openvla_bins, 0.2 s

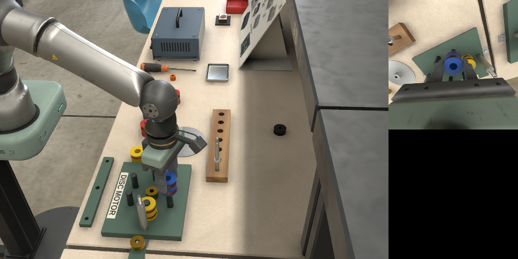R -61 115 928, 4 77 64, -43 59 -69, 41. Camera 782, -4 -77 -64

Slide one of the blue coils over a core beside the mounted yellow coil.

128 131 129 128 128 128 71
